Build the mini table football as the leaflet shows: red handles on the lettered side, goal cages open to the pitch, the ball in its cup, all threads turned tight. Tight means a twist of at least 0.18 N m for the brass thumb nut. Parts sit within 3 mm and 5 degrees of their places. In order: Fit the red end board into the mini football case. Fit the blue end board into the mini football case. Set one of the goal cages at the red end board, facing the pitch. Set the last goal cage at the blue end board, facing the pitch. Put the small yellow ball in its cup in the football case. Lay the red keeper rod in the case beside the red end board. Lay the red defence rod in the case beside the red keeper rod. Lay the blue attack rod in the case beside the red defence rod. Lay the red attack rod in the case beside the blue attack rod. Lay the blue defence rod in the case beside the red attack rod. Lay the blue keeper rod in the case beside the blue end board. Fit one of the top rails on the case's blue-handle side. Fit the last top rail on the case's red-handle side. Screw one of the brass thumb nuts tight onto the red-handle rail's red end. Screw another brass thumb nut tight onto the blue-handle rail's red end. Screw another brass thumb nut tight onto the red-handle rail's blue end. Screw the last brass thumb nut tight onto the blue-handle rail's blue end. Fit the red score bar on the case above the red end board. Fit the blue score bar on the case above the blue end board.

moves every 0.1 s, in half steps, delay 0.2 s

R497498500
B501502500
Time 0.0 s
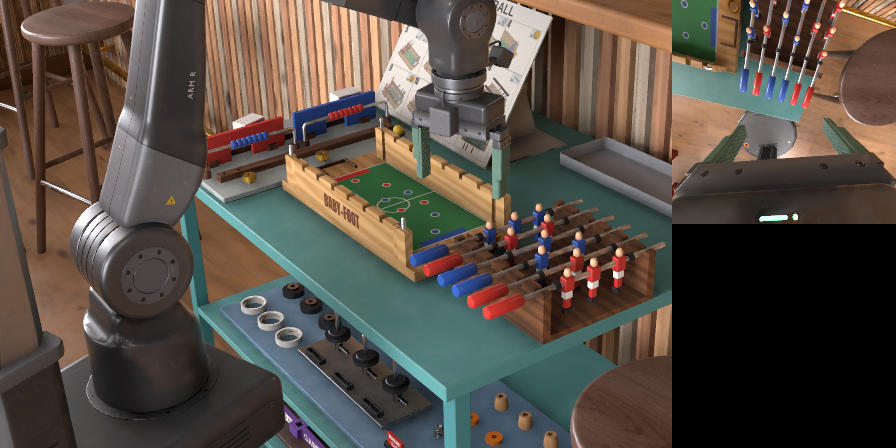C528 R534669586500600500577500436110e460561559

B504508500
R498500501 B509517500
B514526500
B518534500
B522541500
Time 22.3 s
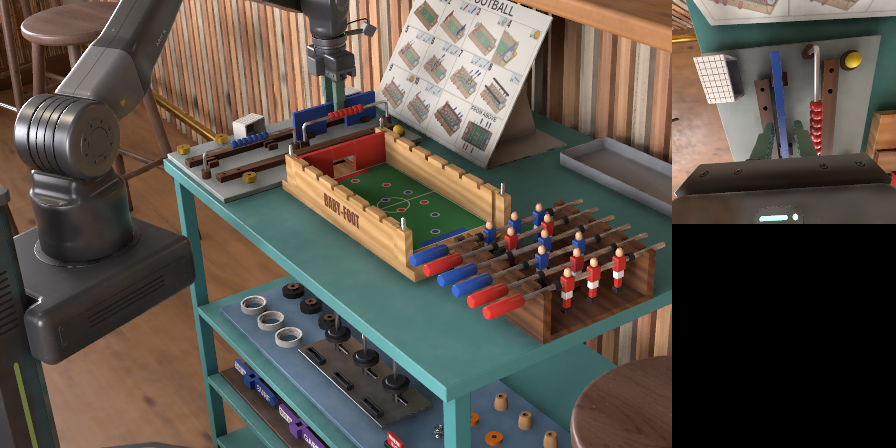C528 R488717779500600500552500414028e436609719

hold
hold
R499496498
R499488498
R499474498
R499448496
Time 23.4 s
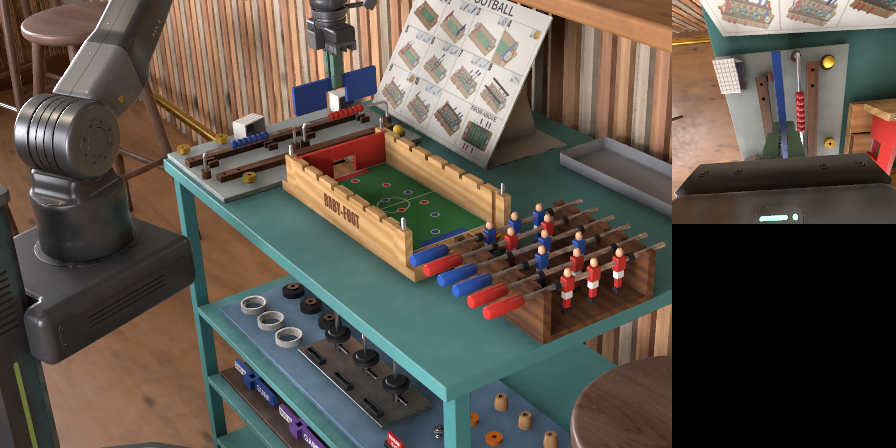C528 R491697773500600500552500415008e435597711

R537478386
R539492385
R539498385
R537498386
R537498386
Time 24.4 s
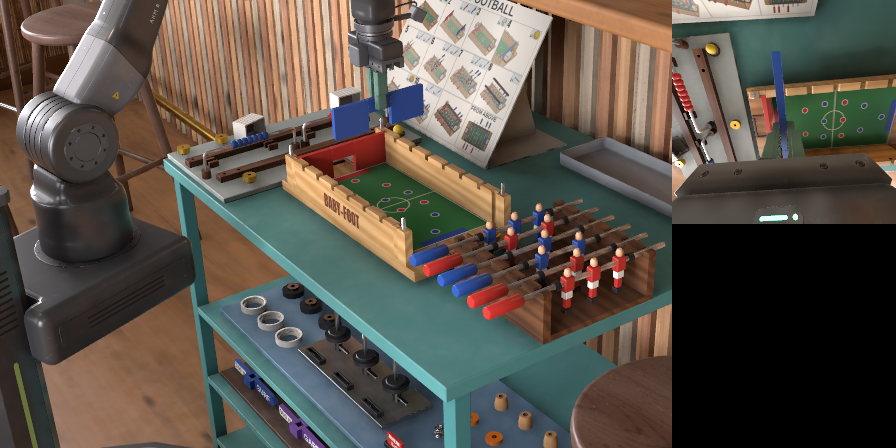C528 R511692716500600500552500415008e443580682

R537498386
R537498386
R537498386
R537498389
R537498389
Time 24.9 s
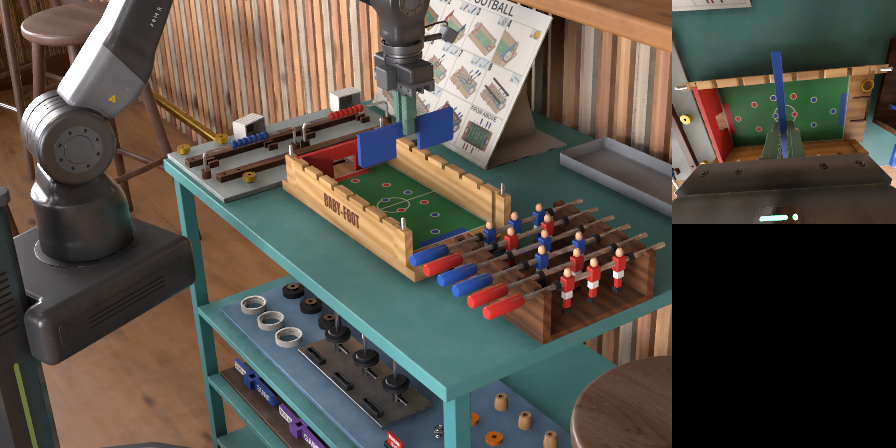C528 R522692685500600500552500415008e449577668

R537498389
R534498396
R531498408
R520498435
R510500462
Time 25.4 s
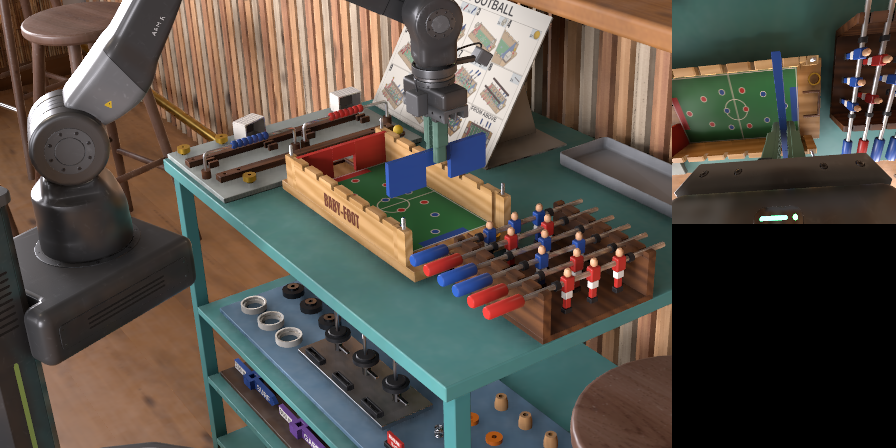C528 R533692654500600500552500415008e457579653

R501512484
R499524496
R498526501
R498520501
R497510500
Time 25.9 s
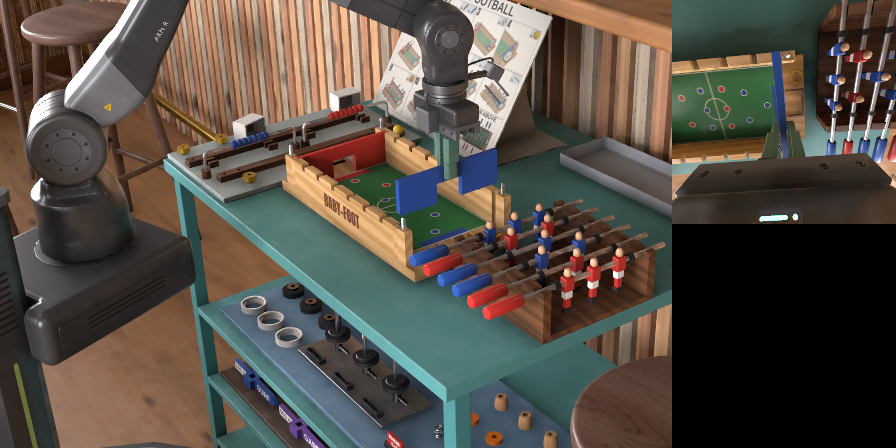C528 R535695649500600500552500415008e460581651

hold
hold
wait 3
R497498502
hold
hold
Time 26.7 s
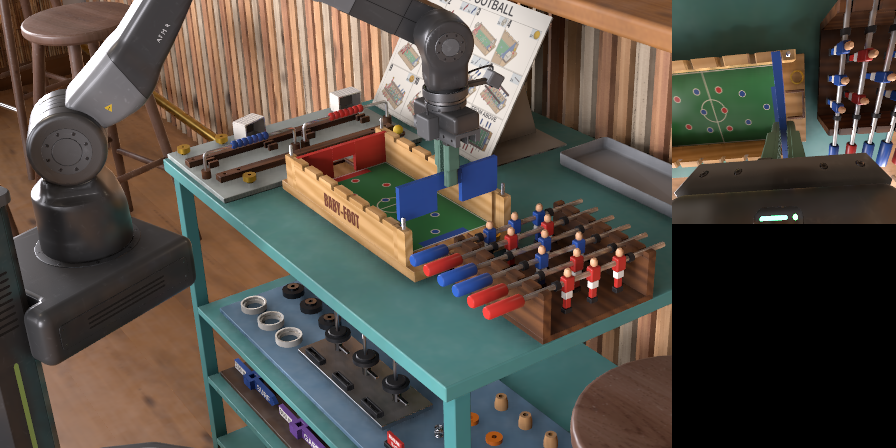C528 R534698649500600500552500414008e461582651

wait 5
R499500498
R499504498
R500504500
R498504501
R497504500
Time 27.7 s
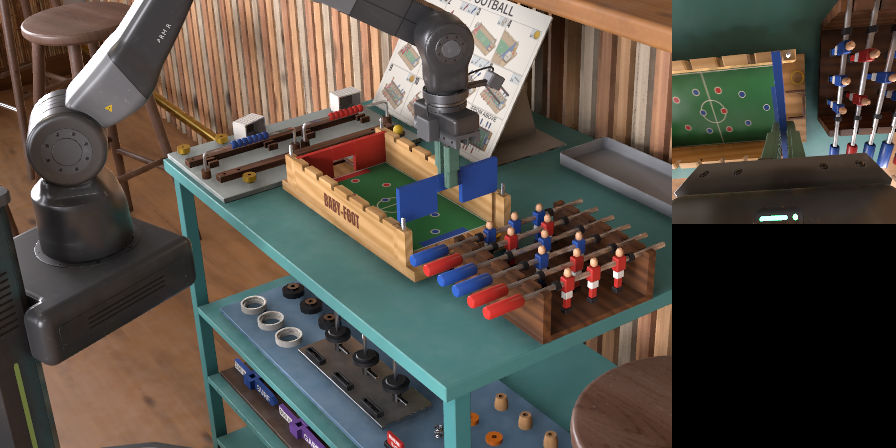C528 R535699649500600500552500414008e462583651

R497504500
R497502500
R497504500
R497508500
R498510501
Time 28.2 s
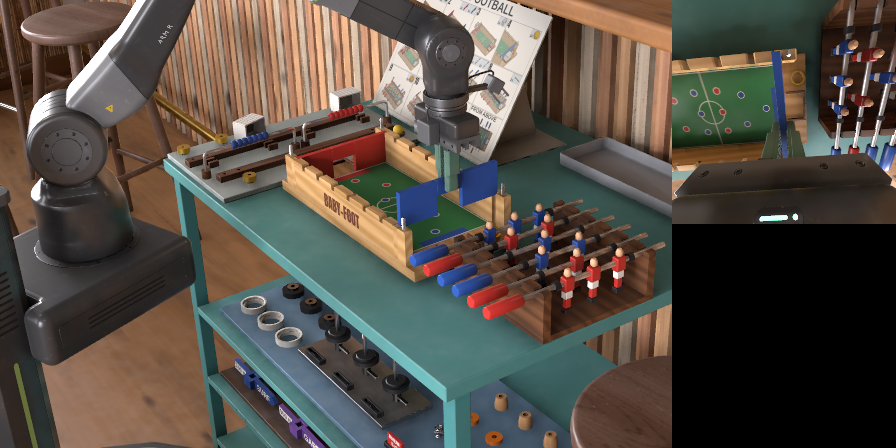C528 R535700649500600500552500414008e462583651

R498508501
R497508500
R497510500
R497510500
R497508500
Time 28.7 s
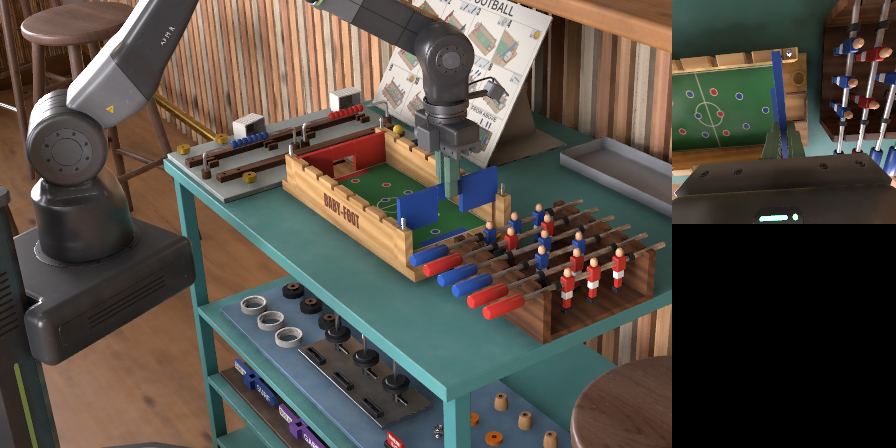C528 R535703649500600500552500414008e463584652

R497508500
R497508500
R497510500
R497510500
R497510500
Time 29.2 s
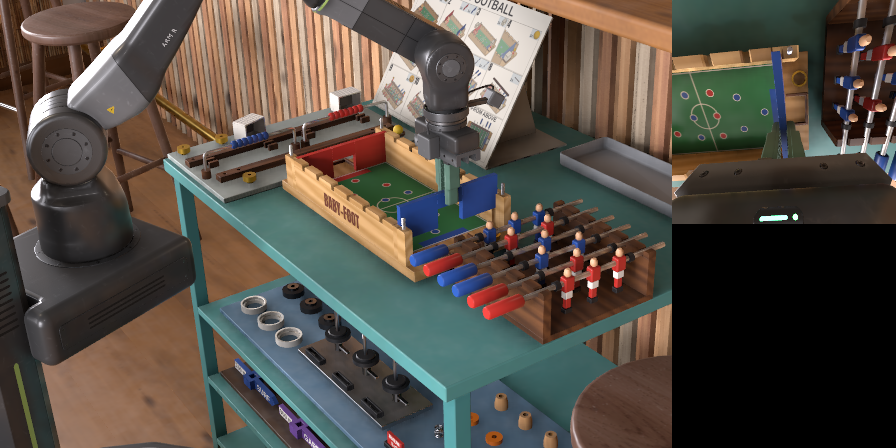C528 R535706649500600500552500414008e465586652

R498508501
R498508501
R497508500
R497510500
R497510500
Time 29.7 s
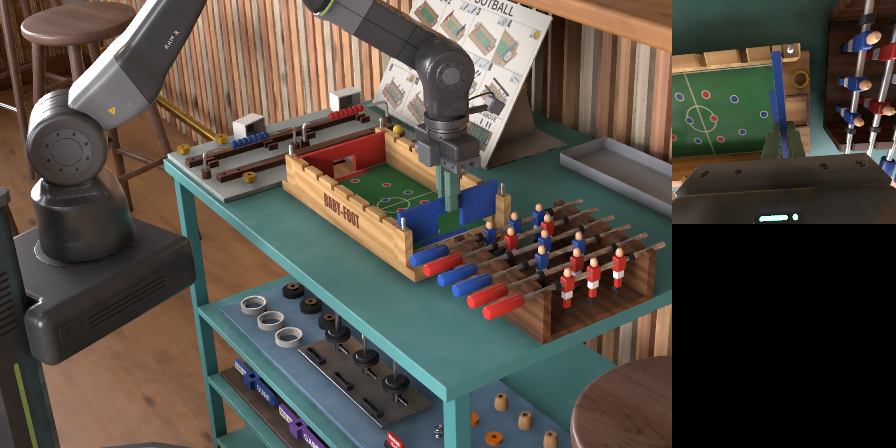C528 R535709649500600500552500414008e466587652

R497508500
R497508500
R499510498
R499510498
R498506501
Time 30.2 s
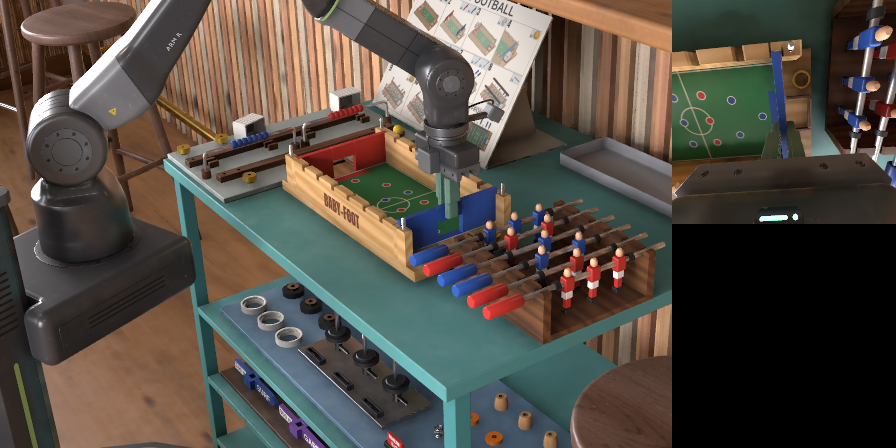C528 R535712649500600500552500414008e468589652

R497504502
hold
hold
R499498498
hold
hold
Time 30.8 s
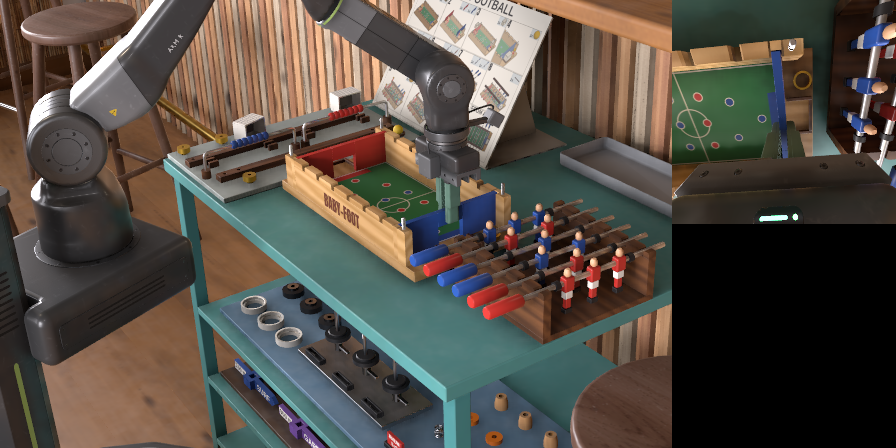C528 R535714649500600500552500414008e469590653

R497498500500500500512
hold
hold
hold
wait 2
R497492500
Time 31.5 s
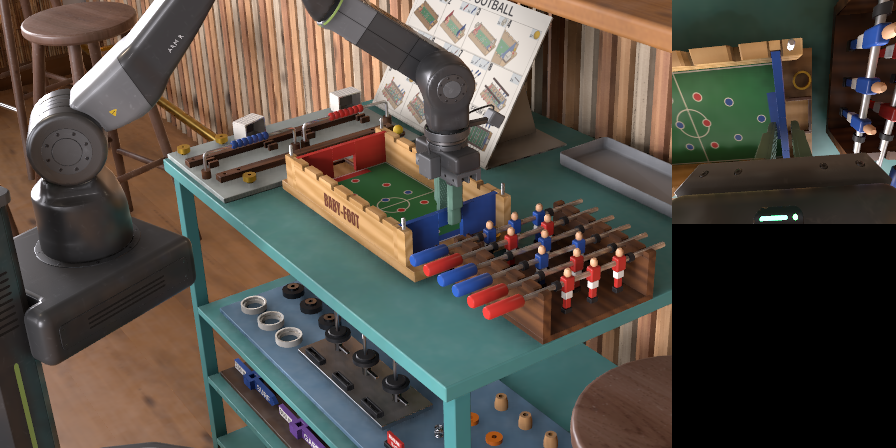C528 R535714649500600500552500414020e469590653

R497482500
R497470500
R498462501
R498466501500500500540
R498482501500502500540
